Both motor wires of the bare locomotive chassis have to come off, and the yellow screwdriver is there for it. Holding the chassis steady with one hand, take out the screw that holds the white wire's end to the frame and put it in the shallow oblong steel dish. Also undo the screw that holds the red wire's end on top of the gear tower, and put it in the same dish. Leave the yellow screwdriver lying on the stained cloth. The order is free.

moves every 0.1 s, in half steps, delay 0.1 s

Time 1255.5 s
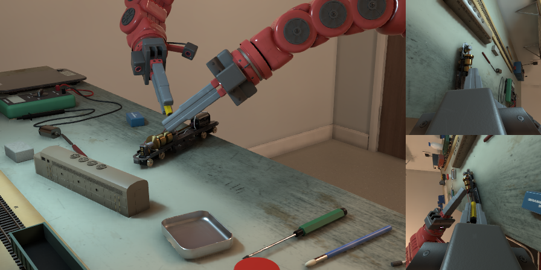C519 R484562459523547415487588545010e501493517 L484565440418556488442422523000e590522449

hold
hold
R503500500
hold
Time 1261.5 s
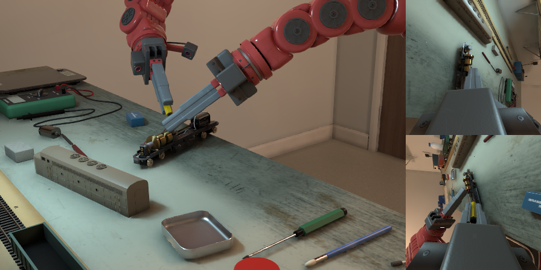C519 R484562459523547415487588545010e501493516 L484565440418556488442422523000e590522449

R501494508 L504498501
R496490518 L504490501
R495484526 L504480501
R494480531502500501500 L500472497
R496476522510498503500 L491476483500494500500
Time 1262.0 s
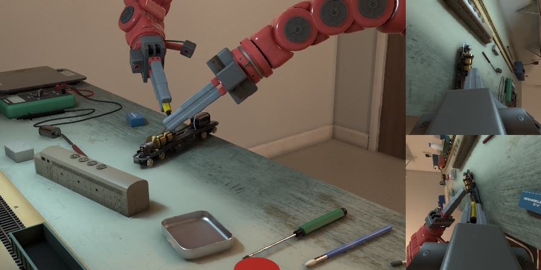C519 R483561462524547415487588545010e501492518 L484564440419557488442422523000e590521449

R495472506521492506500 L482486465500488500500
R500470490528488509500 L472494448500480500500
R501468483533486510500 L467498436500476500500
R504468482534486512500 L465496434500476500500
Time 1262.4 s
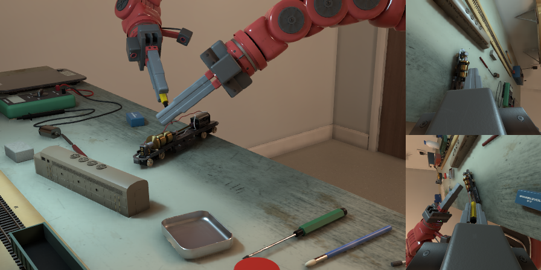C519 R482557464524557421482582554010e494476514 L481561434420558483440422519000e585519448

R505470484533484513500 L469496443500478500500
R502474484529478512500 L481506462
R498478483523472513500 L492510478
R497480478520466513500 L499516492
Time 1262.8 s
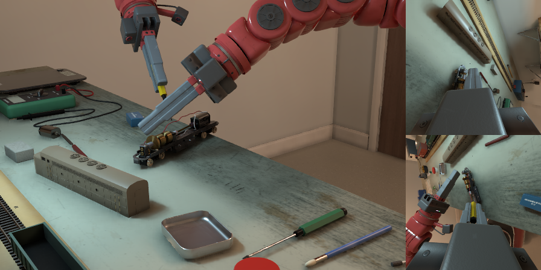C519 R482553461527571435471570565010e490461506 L476562426422557474438422512000e579518445

R496484479517464514500 L502514497
R499486476517464514500 L503510500
R500486477517464514500 L502506501
R500484477517464514500 L502504501
